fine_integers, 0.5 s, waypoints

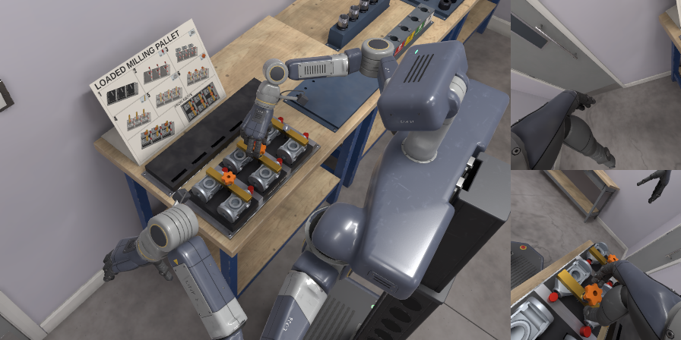R 457 -103 105, 0 0 -100, -13 99 0, 44, tips 15 17 124, 24 76 126, 6 76 126, -10 41 66, -21 39 60. L 403 438 272, -13 7 -99, -93 -35 10, 96, tips 15 12 123, 21 -106 124, 4 -106 125, -13 -107 122, -28 -104 102. Base. Camera -4 662 1215, 31 -50 -81, -83 -56 3
45682,-10330,10544,2071,-31313,12,4378,1514,1745,12443,2364,7612,12563,578,7632,12562,-989,4066,6606,-2147,3893,5968,40298,43808,27206,25499,-17828,-2330,9600,1509,1203,12308,2107,-10567,12423,400,-10621,12530,-1251,-10689,12155,-2811,-10438,10221,0,0,0

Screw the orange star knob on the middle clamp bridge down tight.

45653,-10194,10634,18225,-25589,98,4440,1529,1750,12444,2363,7624,12564,577,7636,12558,-996,4019,6633,-2158,3890,5942,40302,43902,27126,25492,-17826,-2326,9600,1509,1203,12308,2107,-10567,12423,400,-10620,12530,-1251,-10689,12155,-2811,-10438,10221,10,7,2
